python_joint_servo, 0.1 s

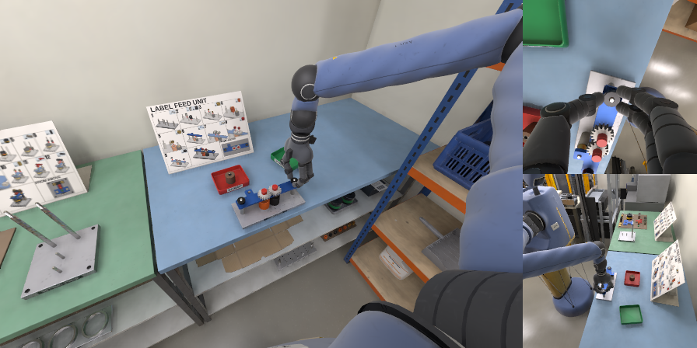R joints 116 53 -124 122 -71 6 -44, 632 -329 104, 0 0 -100, -94 -33 0, 19, tips 0 -21 176, 15 20 177, -15 22 178. Torso joints 704. Base. Camera 135 -34 673, 68 -22 -70, -32 -95 0
arm.servo_j([2.021, 0.925, -2.162, 2.134, -1.247, 0.106, -0.763])
arm.gripper.move(0.019)
arm.move_thumb(0.000, -0.021, 0.176)
arm.move_index(0.015, 0.020, 0.177)
arm.move_middle(-0.015, 0.022, 0.178)
torso.move(0.704)
base.move(0.000, 0.000, 0.000)

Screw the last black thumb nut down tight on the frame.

arm.servo_j([2.023, 0.928, -2.166, 2.135, -1.243, 0.106, -0.346])
arm.gripper.move(0.004)
arm.move_thumb(0.000, -0.015, 0.174)
arm.move_index(0.015, 0.016, 0.176)
arm.move_middle(-0.015, 0.017, 0.176)
